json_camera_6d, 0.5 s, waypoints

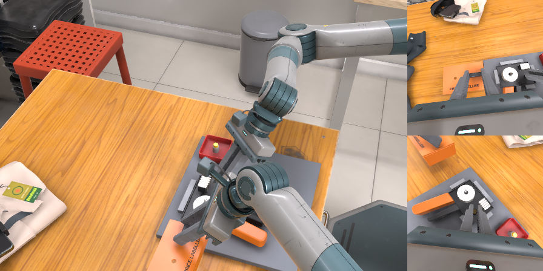R 39 112 1201, -48 76 44, -44 -64 62, 11. L -39 196 1020, -53 44 72, 32 -69 65, 35. Camera 1006, -2 -69 -72
{"right": {"position": [0.039, 0.112, 1.201], "rotation": [-0.755, -0.106, -0.647, -0.445, -0.643, 0.624], "gripper": 0.011}, "left": {"position": [-0.039, 0.196, 1.020], "rotation": [-0.783, -0.579, -0.226, 0.319, -0.687, 0.653], "gripper": 0.035}}

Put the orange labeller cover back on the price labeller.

{"right": {"position": [0.039, 0.114, 1.204], "rotation": [-0.755, -0.105, -0.647, -0.444, -0.643, 0.623], "gripper": 0.028}, "left": {"position": [-0.039, 0.196, 1.020], "rotation": [-0.782, -0.581, -0.227, 0.319, -0.686, 0.654], "gripper": 0.024}}
